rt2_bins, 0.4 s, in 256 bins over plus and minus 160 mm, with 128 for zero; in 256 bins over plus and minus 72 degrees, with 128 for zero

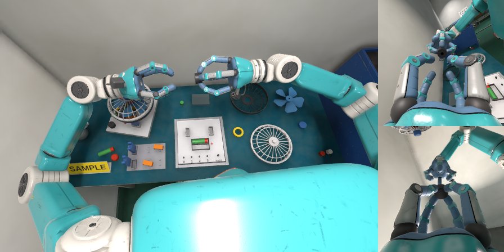R 392 48 321, -1 100 0, -55 -1 83, 19, tips 0 -16 122, 17 0 122, 0 17 122, -16 0 122. L 394 132 321, 0 -100 1, -98 0 21, 36, tips 0 25 122, 25 0 123, 0 -25 123, -25 0 123. Base. Camera 110 109 694, 38 -3 -93, -12 -99 -2

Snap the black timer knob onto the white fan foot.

0 128 128 128 128 128 128 245 128 128 128 128 128 128 128 128 128 128 128 128 128 132 128 128 128 128 174 128 129 128 128 128 128 128 128 128 127 128 129 128 128 128
